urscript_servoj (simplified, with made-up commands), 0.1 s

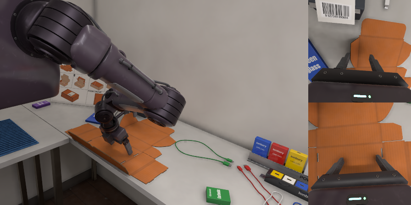R joints 50 25 -92 96 -52 -59 140, 432 -30 818, 44 0 -90, 0 -100 0, 100. L joints 60 14 -60 43 -70 -29 102, 626 108 868, 14 -14 -98, -2 -99 14, 60. Torso joints 819. Base. Camera -207 -679 1387, 74 57 -37, 63 -77 8
right: servoj([0.8809, 0.4376, -1.6018, 1.6714, -0.9107, -1.0339, 2.4400])
right: rq_move(24)
left: servoj([1.0484, 0.2404, -1.0423, 0.7506, -1.2140, -0.5129, 1.7794])
left: rq_move(116)
set_torso([0.819])
set_base([0.000, 0.000, 0.0000])

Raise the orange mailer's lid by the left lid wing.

right: servoj([0.8847, 0.4381, -1.6298, 1.6519, -0.8701, -1.0059, 2.4087])
right: rq_move(23)
left: servoj([1.0224, 0.3017, -0.9956, 0.7927, -1.2146, -0.4418, 1.7499])
left: rq_move(117)
set_torso([0.818])
